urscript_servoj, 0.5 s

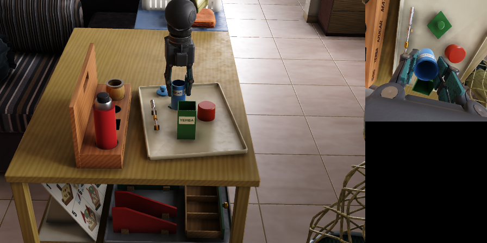R joints 116 25 57 102 110 65 137, 728 -26 133, 0 0 -100, -95 -32 0, 42. Torso joints 593. Camera 502 1185 838, 14 -82 -56, -98 -19 3
servoj([2.0190, 0.4388, 0.9899, 1.7810, 1.9220, 1.1417, 2.3864])
rq_move(160)
set_torso([0.593])

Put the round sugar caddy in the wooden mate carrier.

servoj([1.9705, 0.3216, 1.0404, 1.4425, 2.0164, 1.2603, 2.2773])
rq_move(169)
